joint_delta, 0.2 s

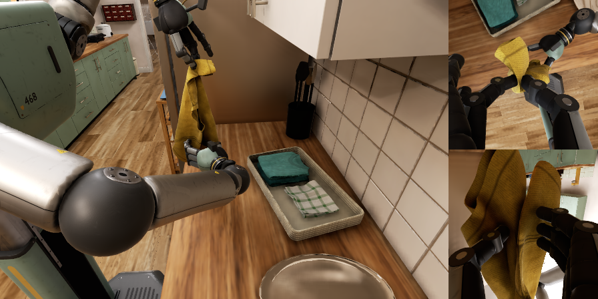R joints 71 21 -112 78 3 55 -31, 440 138 1105, -46 88 -10, -89 -46 -1, 34, tips 0 -27 145, 23 25 147, 0 25 147, -23 25 147. L joints 151 38 -116 130 -67 26 -107, 452 147 1368, 32 -6 -94, -30 -95 -4, 0, tips 0 5 144, 23 -78 145, 0 -12 145, -23 -78 145. Torso joints 922. Base. Camera 524 -529 1524, 0 84 -55, 100 -3 -4

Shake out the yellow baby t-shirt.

R499498500499500499500491t500505500i500495500m500495500r500495500 Lt500486492i500500500m500523490r500500500 B500500500
